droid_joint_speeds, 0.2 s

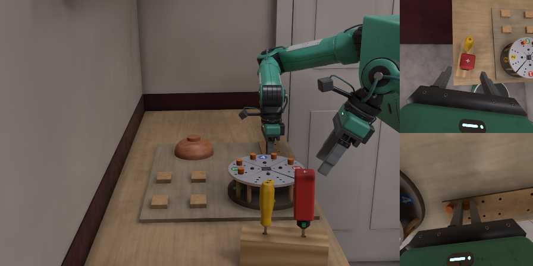R joints 69 45 -92 125 -112 85 -95, 429 -156 39, 1 0 -100, -6 -100 0, 17. L joints 123 99 -111 136 83 -74 24, 435 415 252, 47 -12 -87, -25 -97 0, 70. Torso joints 692. Base. Camera 743 1322 635, -5 -95 -32, -100 6 -2

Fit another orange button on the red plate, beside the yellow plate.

[0.03, 0.01, 0.03, 0.03, 0.05, 0.03, 0.01, 1.00, 0.00, 0.00, 0.00, 0.00, 0.00, 0.00, 0.00, 0.36, 0.000, 0.000, 0.000, 0.00]
